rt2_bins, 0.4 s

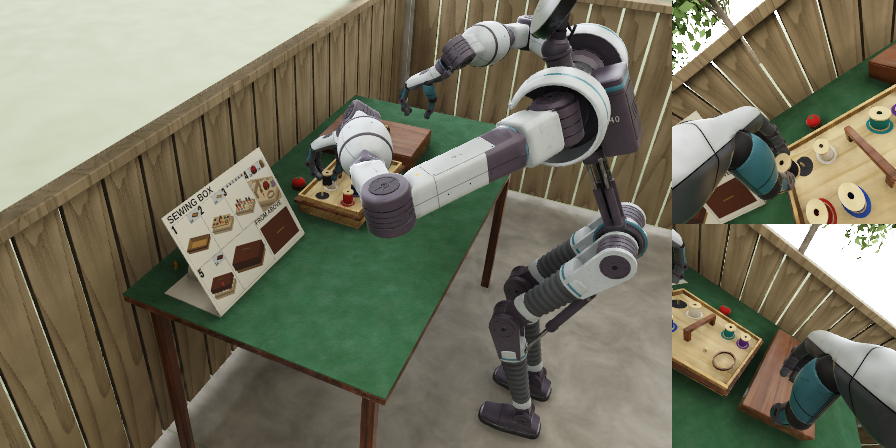R 559 -191 221, -1 -1 -100, 100 -1 -1, 48, tips 21 24 153, 30 92 154, 6 92 154. L 699 205 147, 0 0 -100, -100 -3 0, 24, tips 21 -35 153, 30 -81 154, 5 -77 154. Base. Camera -83 1699 1158, 37 -73 -58, -89 -45 1

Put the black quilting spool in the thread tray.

0 128 124 128 128 128 128 152 128 128 128 128 128 128 128 128 128 142 119 109 128 129 124 236 128 128 128 128 128 128 128 128 128 128 128 128
